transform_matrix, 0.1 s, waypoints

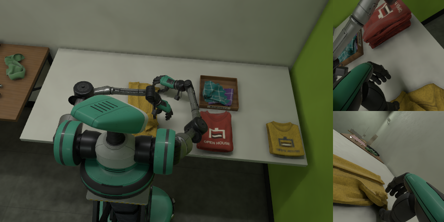R 644 -109 839, 19 53 -83, 28 78 56, 40, tips 15 20 124, 21 74 125, 4 74 126, -12 75 122, -27 77 109. L 400 -154 874, -4 23 -97, -19 95 24, 56, tips 15 -12 124, 21 -82 125, 4 -82 125, -12 -83 122, -28 -85 110. Base. Camera -513 -232 2262, 57 3 -82, 9 -100 2
right matrix: -0.941 0.282 0.186 0.644 0.338 0.777 0.532 -0.109 0.005 0.563 -0.826 0.839; gripper: 0.040; thumb: 0.015 0.020 0.124; index: 0.021 0.074 0.125; middle: 0.004 0.074 0.126; ring: -0.012 0.075 0.122; little: -0.027 0.077 0.109
left matrix: -0.980 -0.195 -0.042 0.400 -0.199 0.952 0.233 -0.154 -0.005 0.236 -0.972 0.874; gripper: 0.056; thumb: 0.015 -0.012 0.124; index: 0.021 -0.082 0.125; middle: 0.004 -0.082 0.125; ring: -0.012 -0.083 0.122; little: -0.028 -0.085 0.110
base: 0.000 0.000 0.000

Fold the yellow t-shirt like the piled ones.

right matrix: -0.949 0.259 0.178 0.644 0.315 0.777 0.545 -0.105 0.003 0.574 -0.819 0.834; thumb: 0.015 0.019 0.124; index: 0.021 0.075 0.125; middle: 0.004 0.074 0.125
left matrix: -0.979 -0.198 -0.040 0.400 -0.202 0.951 0.233 -0.154 -0.008 0.236 -0.972 0.874; index: 0.021 -0.083 0.125; little: -0.028 -0.084 0.109
